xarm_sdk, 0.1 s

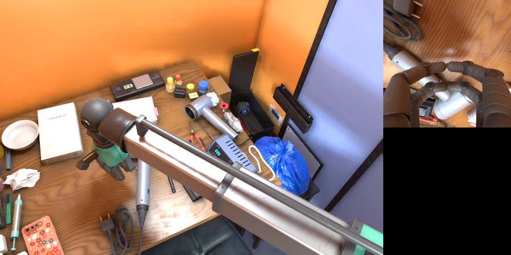R 795 456 423, 0 0 -100, 92 39 0, 0, tips 18 -8 131, 18 8 131, -18 6 130, -18 -6 130. Camera 294 474 1236, 54 -27 -80, -43 -90 1
arm.set_servo_cartesian([795.5, 455.7, 423.4, 179.9, 0.2, 113.2])
arm.set_gripper_position(1)
arm.move_thumb(18.4, -8.2, 130.9)
arm.move_index(18.4, 7.9, 130.7)
arm.move_middle(-18.4, 6.4, 130.0)
arm.move_ring(-18.4, -6.0, 130.3)

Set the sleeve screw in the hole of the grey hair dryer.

arm.set_servo_cartesian([767.9, 442.0, 423.4, 179.9, 0.2, 104.0])
arm.set_gripper_position(0)
arm.move_thumb(18.4, -6.3, 129.3)
arm.move_index(18.4, 3.8, 128.6)
arm.move_middle(-18.4, 3.0, 128.4)
arm.move_ring(-18.4, -2.6, 128.6)
